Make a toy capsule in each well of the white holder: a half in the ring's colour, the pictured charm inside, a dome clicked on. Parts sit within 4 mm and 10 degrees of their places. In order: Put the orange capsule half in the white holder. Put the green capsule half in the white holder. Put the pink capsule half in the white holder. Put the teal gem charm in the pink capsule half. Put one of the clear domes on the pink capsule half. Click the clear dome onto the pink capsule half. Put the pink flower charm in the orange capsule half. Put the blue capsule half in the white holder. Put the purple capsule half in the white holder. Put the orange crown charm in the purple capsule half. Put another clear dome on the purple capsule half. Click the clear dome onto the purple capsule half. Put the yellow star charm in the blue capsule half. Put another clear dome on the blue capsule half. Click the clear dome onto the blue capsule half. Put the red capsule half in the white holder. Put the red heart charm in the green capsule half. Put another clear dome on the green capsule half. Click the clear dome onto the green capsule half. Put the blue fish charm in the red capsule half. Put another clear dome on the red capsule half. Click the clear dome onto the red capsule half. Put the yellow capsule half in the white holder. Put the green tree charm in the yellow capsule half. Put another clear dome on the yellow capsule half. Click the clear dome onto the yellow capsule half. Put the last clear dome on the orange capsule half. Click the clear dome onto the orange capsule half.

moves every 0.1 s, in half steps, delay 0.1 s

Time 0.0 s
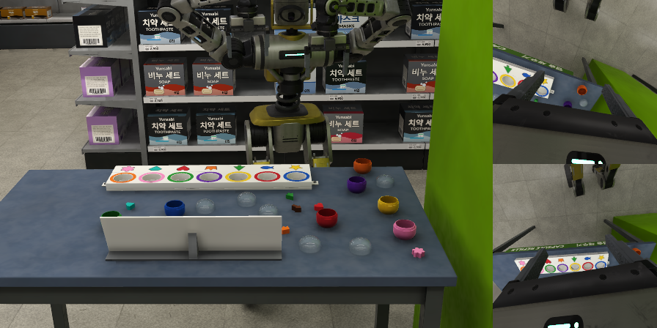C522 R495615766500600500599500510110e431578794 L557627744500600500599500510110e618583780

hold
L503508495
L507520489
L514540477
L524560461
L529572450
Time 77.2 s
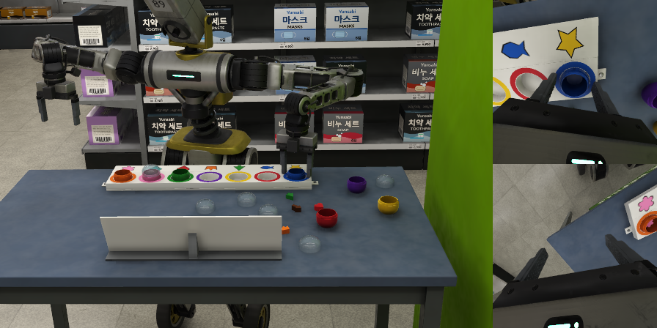C522 R347654720500600500593500464110e322610787 L529687683500600501592501462067e574631739

hold
R500500498
hold
hold
hold
L500484500
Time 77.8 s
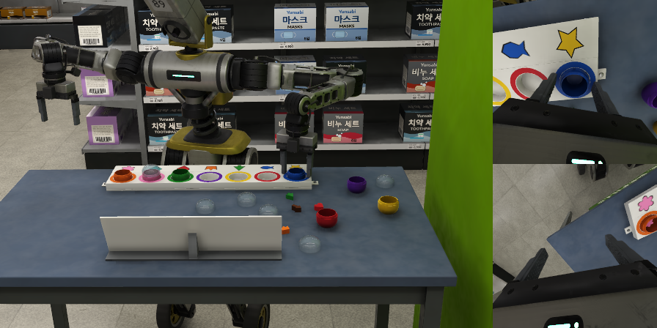C522 R347654720500600500593500464110e322610786 L529686683500600500592501462067e574631739

L505466497500498500500
L529458491500494500500
L557458479500488500500e499512512
L580474471500486500500
L591492468500486500506
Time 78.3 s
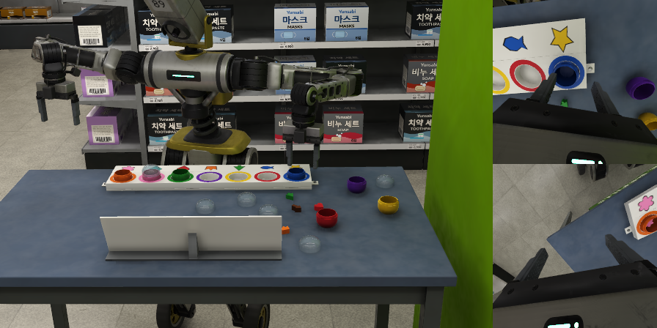C522 R347654720500600500593500464110e322610786 L535678681500600500594500466067e574633741

L597500467500486498500
L597500467500484498500e500498498
L597502469500484498500e500504494
L592506472498486500500
L566514478498490500500
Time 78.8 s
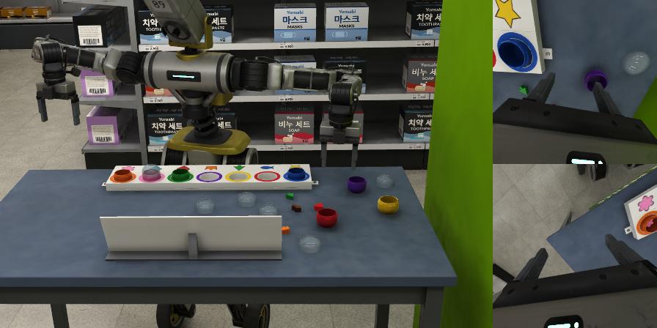C522 R347654720500600500593500464110e322610786 L561677672499600501598501480073e574633742

L537520483500494498500
L516516487
L505510495
L500504498
hold
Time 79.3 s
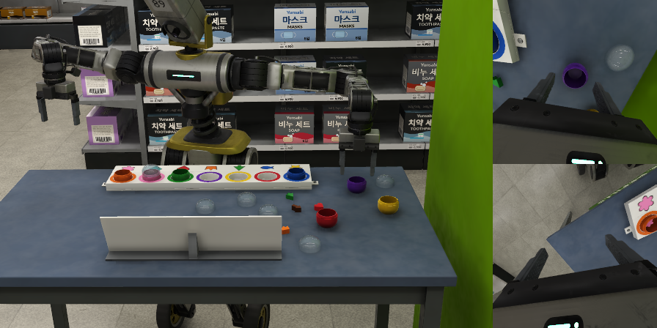C522 R347654720500600500593500464110e322610786 L571681668499600501599501485073e574632739

hold
hold
L500516498
L499530498
L500532498
L500526500
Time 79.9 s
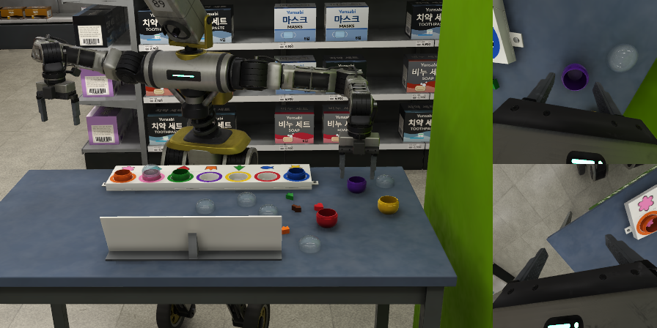C522 R347654720500600500593500464110e322610786 L571684667500600500599500485073e574632739

L500516500
L500508500
hold
hold
L500500500500500500476
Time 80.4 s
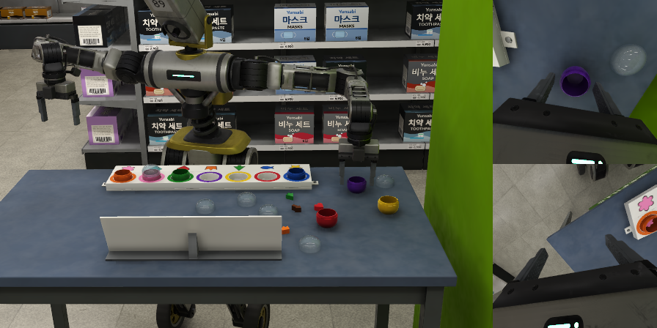C522 R347654720500600500593500464110e322610786 L571688667500600500599500485073e574632739

hold
hold
hold
L500498500
L500482500
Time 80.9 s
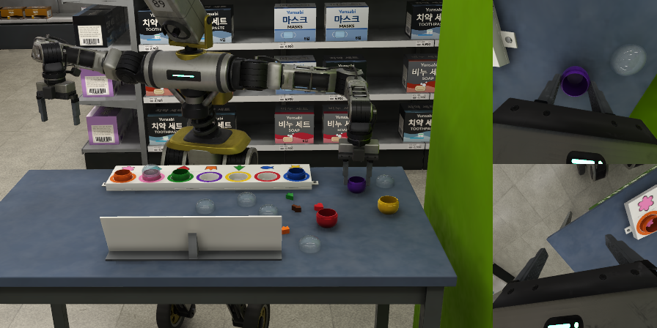C522 R347654720500600500593500464110e322610786 L571688667500600500599500485052e574632739

L494462500500498500500
L470444505500492500500e500508502
L442436510500484500500
L417452512500482500500
L399476515500482500500
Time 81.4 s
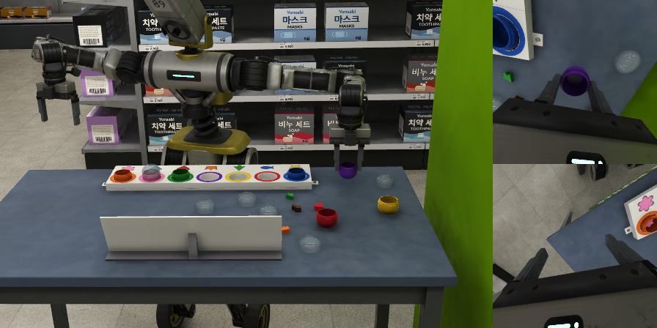C522 R347654720500600500593500464110e322610786 L562675669500600500600500493052e574632739

L392492518502480500500
L390498517501480502500
L390500517501480502500e497494464
L390502517500480502500e493490453
L388500517500482502500e488484441
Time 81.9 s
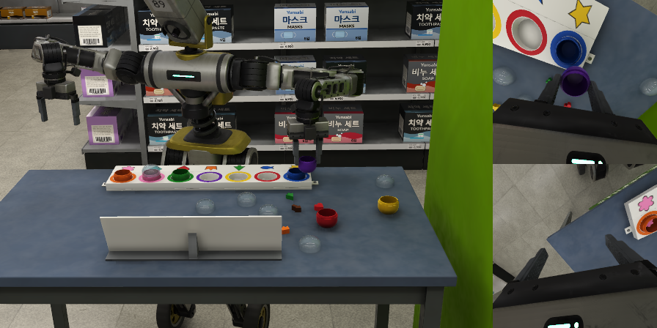C522 R347654720500600500593500464110e322610786 L533673674500600500599500512052e574630733

L388500517501482502500
L390500517500480500500
L390502517500480500500
L388500517501480502500
L388500517501480502500e443466401
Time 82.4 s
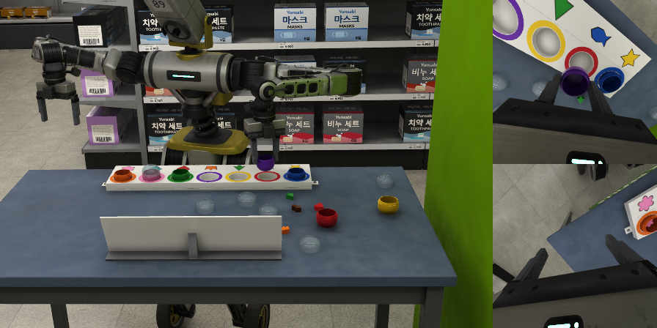C522 R347654720500600500593500464110e322610786 L503674679501600500596499529052e568624713

L388500517500480502500e430462402
L389500515500480502500
L391502515500480502500
L395506516500480502500
L420518513500484502500
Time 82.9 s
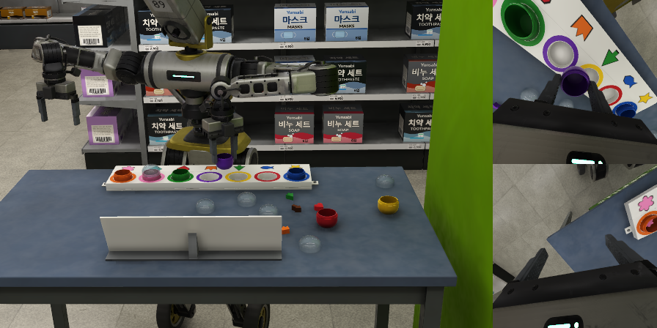C522 R347654720500600500593500464110e322610786 L473674684500600500589500546052e547615686

L451528506501490502500
L479524501501494502500
L494514499
hold
hold
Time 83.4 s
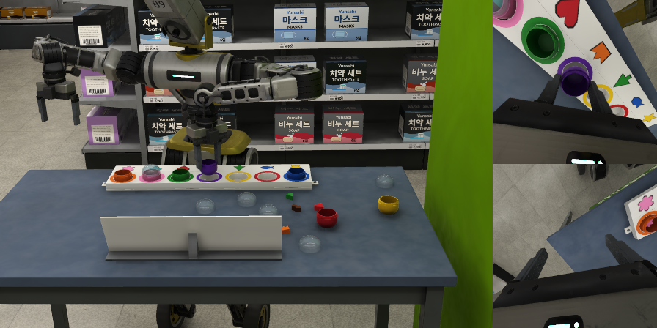C522 R347654720500600500593500464110e322610786 L463679685499600500585500553052e535616678

hold
L500514500
L500530500e497506497
L502534500
L502528500
L500518500
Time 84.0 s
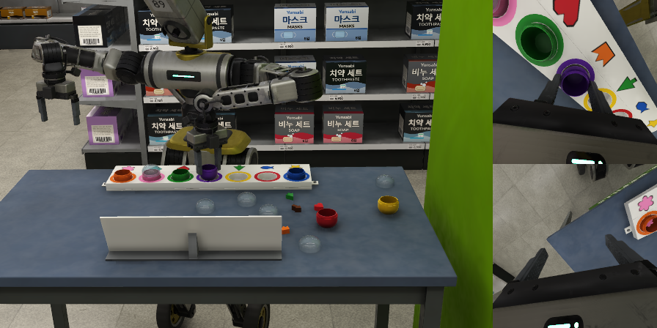C522 R347654720500600500593500464110e322610786 L463684685499600500585500552052e535617677

L498508500500500500515
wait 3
L500500500
hold
hold
L500482500
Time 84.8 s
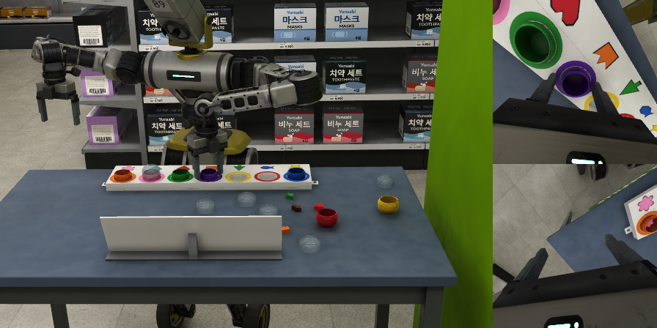C522 R347654720500600500593500464110e322610786 L463686685499600500585500552067e534618677

L503464497500498500500
L519456476498486500500
L533460451500470500500
L544476435500464500500
L550492426500464500468
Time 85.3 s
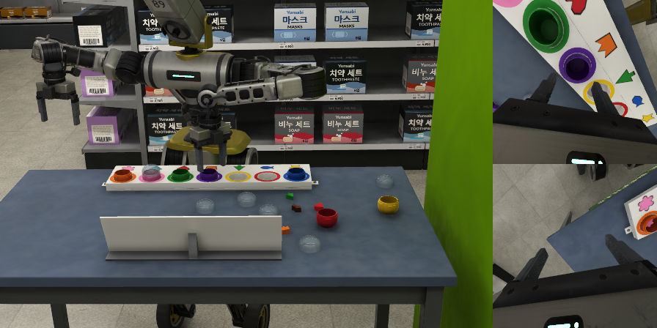C522 R347654720500600500593500464110e322610786 L467678680499600500579501562067e539615680

L555500423500462498500
L555502423500462498500
L552502425500464500500e522500518
L552500425498464500500
L551498422498462500500
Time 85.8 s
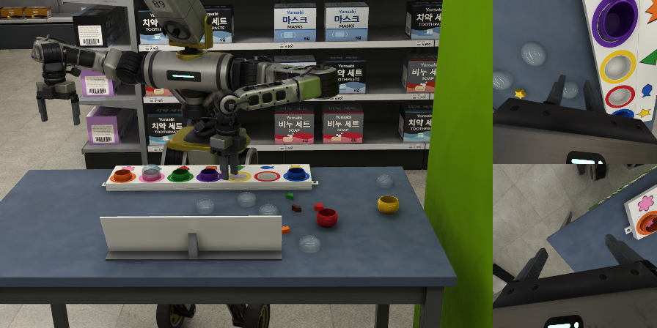C522 R347654720500600500593500464110e322611786 L481677659499600501552500585035e548617686

L551500422500462500500
L552500425500464500500
L552500425498464500500
L553500423499464498500
L553500423499464498500
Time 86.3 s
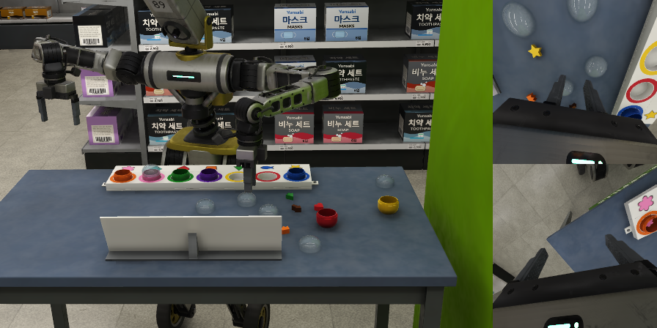C522 R347654720500600500593500464110e322611786 L495677638499600500519500598035e548618687

L550500424498462500500e478496482
L550500424498462500500e471492478
L547502421498464500500
L542504424500466500500
L533512444500472500500
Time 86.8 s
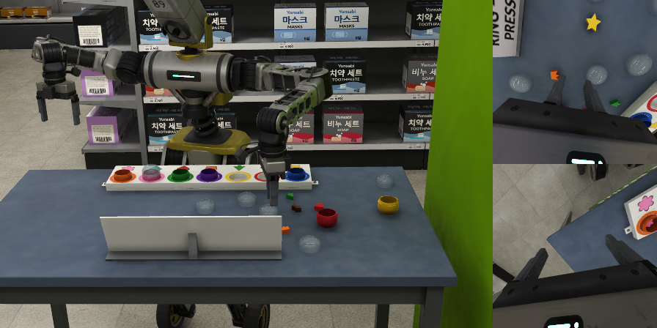C522 R347654720500600500593500464110e322610786 L509677616500600500484500599035e541618681

L523518467498482500500
L514516485498492500500
L507510496
hold
hold
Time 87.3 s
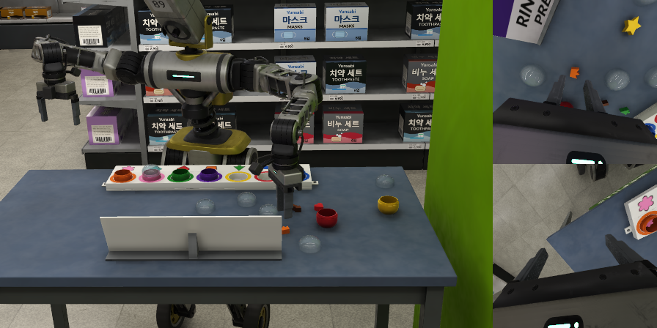C522 R347654720500600500593500464110e322610786 L515681608500600500469500595035e534620677

hold
L500512500
L500526500500498500500
L500540500500496500500
L500544500
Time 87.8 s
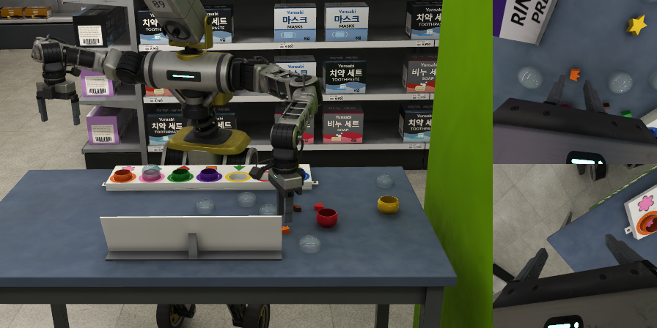C522 R347654720500600500593500464110e322610786 L515685608500600500468500595035e535622677

L500536500
L498522500
L498510500
L500504500500498500500
hold
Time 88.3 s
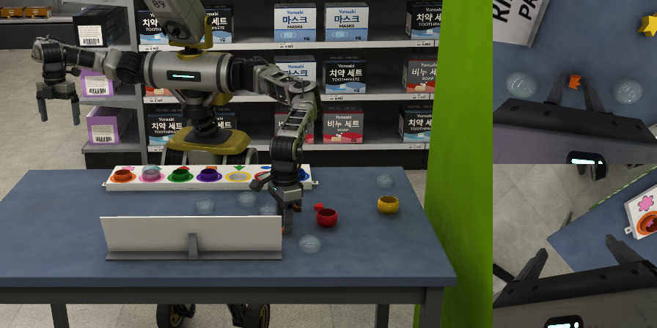C522 R347654720500600500593500464110e322610786 L515691608500600500467500595035e534625677

L500502500500500500481
hold
hold
hold
L500490500
L500472500
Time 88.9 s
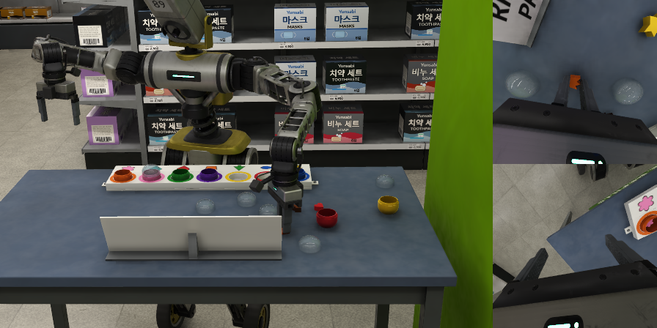C522 R347654720500600500593500464110e322610786 L515692608500600500467500594020e534625677

L500460502500510500500
L497462503500524500500
L496464507500534500500
L493466513500538500500e513480507
L489470518500538500500e515476512
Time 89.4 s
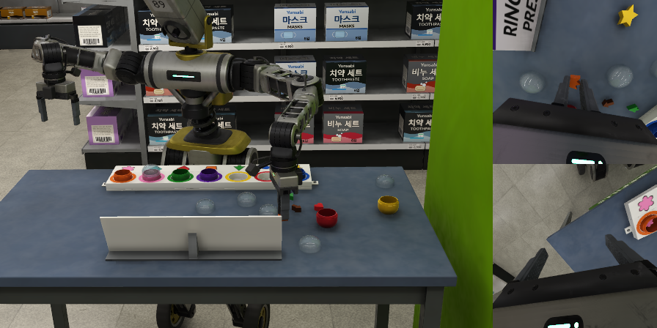C522 R347654720500600500593500464110e322610786 L515682609500600500486500599020e535622678

L484476523500536500500e516482510
L483480525500536500500e518492511
L481482526500538500500
L480486528502538500500
L480488530502536500500
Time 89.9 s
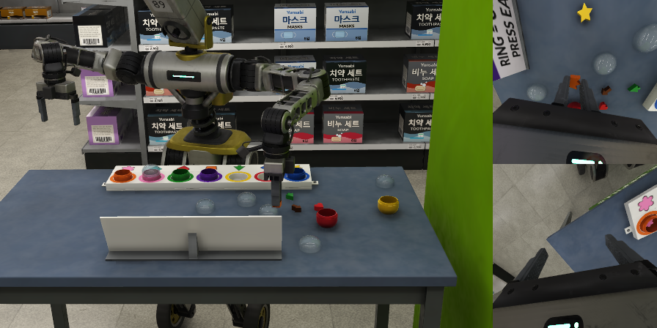C522 R347654720500600500593500464110e322611786 L510676615500600499522501598020e540618681

L480492530500536500500
L480494530500538500500
L480496530500538500500
L478498531500536500500
L478498531502536500500
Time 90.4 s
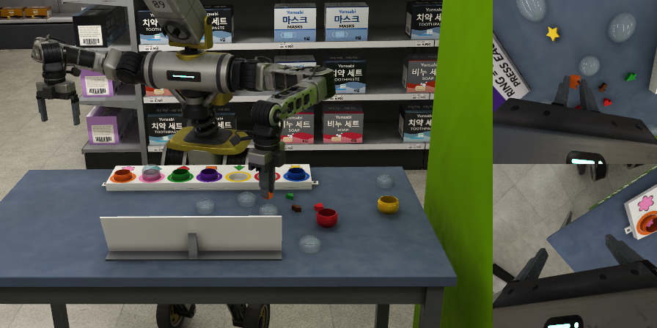C522 R347654720500600500593500464110e322610786 L505674624500600499555501584020e545617684

L480498530502538500500
L480500530500538500500
L479502532500536500500e510496509
L478500531500536500500e507494506
L478500529502536500500e505494505
